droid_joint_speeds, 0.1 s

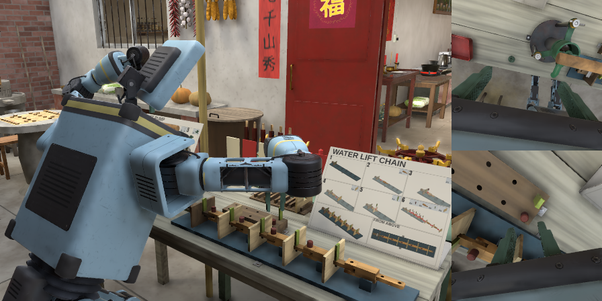R joints 131 68 -101 119 92 -87 4, 446 -333 83, -1 0 -100, 72 -70 0, 37. L joints 159 54 -83 109 -55 115 -115, 389 270 368, 0 0 -100, 0 -100 0, 110. Torso joints 326. Base. Camera -585 -997 648, 73 62 -29, 64 -76 -2

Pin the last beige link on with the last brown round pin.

[-0.09, -0.04, -0.02, -0.01, -0.07, 0.09, 0.08, 0.66, -0.01, 0.01, 0.00, -0.01, -0.01, 0.00, -0.02, 0.00, 0.000, 0.000, 0.000, 0.00]
